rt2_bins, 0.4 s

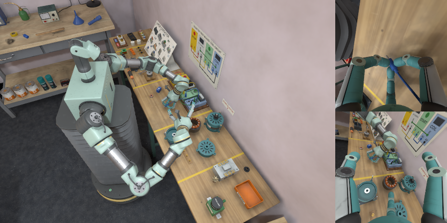R 504 -85 302, 15 93 -34, 97 -20 -11, 142, tips 0 -82 147, 71 41 147, -71 41 147. L 421 217 20, -51 -10 -85, 25 93 -26, 11, tips 0 15 132, 11 -6 131, -11 -7 132. Base. Camera 370 -792 1220, 4 62 -78, 100 -7 0

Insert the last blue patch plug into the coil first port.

0 128 128 128 128 128 128 0 128 128 128 128 128 128 128 128 128 128 128 129 128 128 128 237 128 128 128 128 128 127 127 128 128 128 128 128
